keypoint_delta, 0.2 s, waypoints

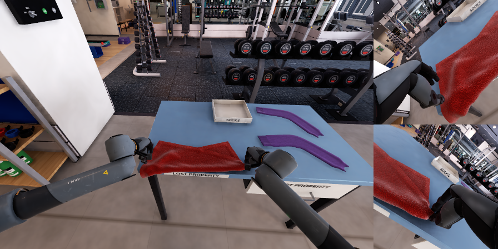R 282 578 390, 0 100 9, 6 -9 99, 0, tips 16 33 123, 24 49 125, 6 48 125, -13 48 121. L -179 545 409, 1 100 4, -12 4 -99, 37, tips 17 -20 124, 26 -74 125, 6 -74 125, -15 -73 121. Base. Camera 1403, 0 66 75, 100 0 0

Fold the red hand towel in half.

R500500500500501496500500505t505536483i498478489m500489494r500501500 L516494546498499501505501491t500500500i500501500m500499500r500500500 B500500500
